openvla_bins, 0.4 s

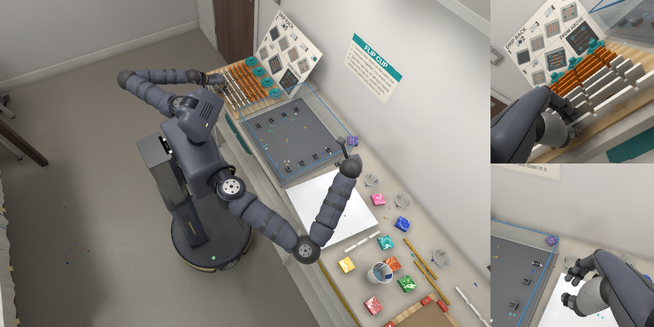R 394 -1 1218, -28 13 95, 91 -29 30, 18, tips 15 30 124, 23 63 126, 6 63 126, -10 40 66, -21 39 60. L -128 -412 1665, 23 38 90, -86 52 0, 2, tips 15 -38 124, 24 -55 125, 6 -55 125, -10 -40 60, -21 -40 55. Base. Camera 1274, 0 -50 -87

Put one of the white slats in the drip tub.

128 128 128 128 128 128 48 128 128 128 128 128 128 128 128 128 128 128 128 128 128 128 137 109 100 128 128 128 0 128 128 128 128 128 128 128 128 128 128 127 127 128 127 127 128 128 128
